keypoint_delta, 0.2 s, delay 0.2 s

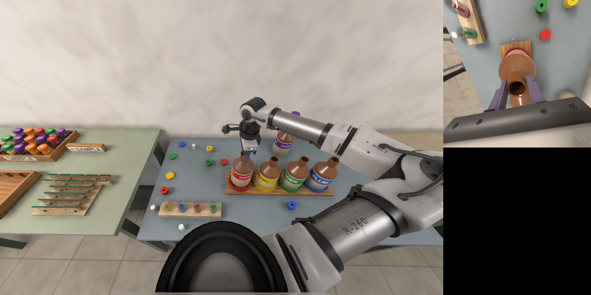R 97 486 392, 0 100 0, -5 0 100, 37. Base. Head 0 48. Camera 1463, 0 74 67, 100 0 0

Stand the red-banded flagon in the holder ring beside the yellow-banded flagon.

R500511498500501510501501490 B500500500 E500500
